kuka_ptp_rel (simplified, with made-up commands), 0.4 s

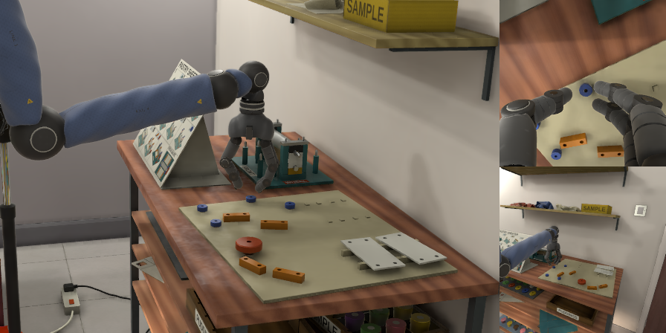R joints 10 5 33 93 -5 -104 37, 633 -584 820, 0 0 -100, 42 -91 0, 32, tips 0 -28 177, 15 26 178, -15 26 178. Torso joints 931. Base. Camera -1007 -1558 1464, 82 49 -30, 52 -85 4

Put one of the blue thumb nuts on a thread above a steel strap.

PTP_REL {A1 -0.22, A2 -0.25, A3 0.66, A4 0.18, A5 -0.58, A6 0.14, A7 -1.39}
GRIP(31.8)
